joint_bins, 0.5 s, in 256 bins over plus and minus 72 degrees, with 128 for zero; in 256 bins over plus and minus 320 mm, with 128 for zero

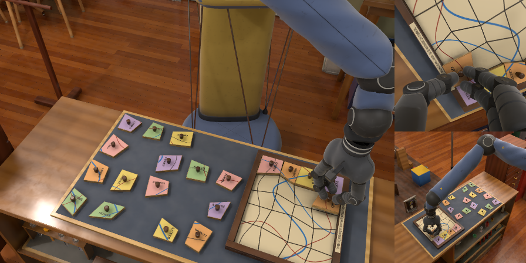R joints 105 -3 -128 78 -54 22 -44, 825 146 864, 0 0 -100, -80 -61 0, 3, tips 0 -14 176, 15 14 178, -15 10 177. Torso joints 706. Base. Camera 1330 -194 1646, -68 1 -74, 1 100 0

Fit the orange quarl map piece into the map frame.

128 128 128 128 128 128 127 2 128 128 128 128 128 128 128 128 128 128 128 128 128
